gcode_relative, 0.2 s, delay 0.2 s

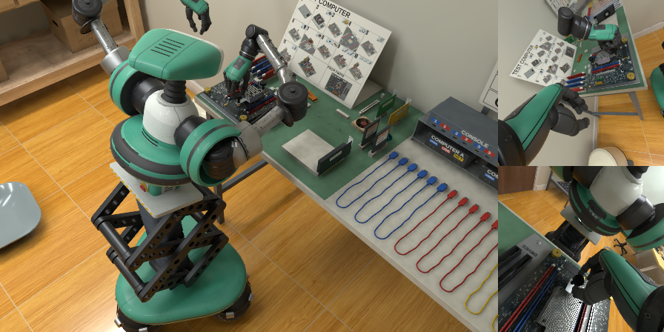R 401 64 919, -1 1 -100, -100 -7 1, 12, tips 15 28 124, 15 67 126, 7 43 74, -10 40 66, -22 39 59. L 455 365 1025, 1 0 -100, -49 87 0, 13, tips 15 -33 125, 24 -61 126, 7 -61 126, -10 -41 66, -21 -39 59. Base. Camera -416 -951 1964, 44 51 -74, 76 -65 -1

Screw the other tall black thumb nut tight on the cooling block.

T1 G91 G1 X0.0 Y0.0 Z0.0 A0.0 B0.0 C-0.2 S7.1
T1 M100 (thumb) 0.1 2.3 0.0
T2 G91 G1 X0.0 Y0.0 Z0.0 A0.0 B0.0 C0.0 S13.7
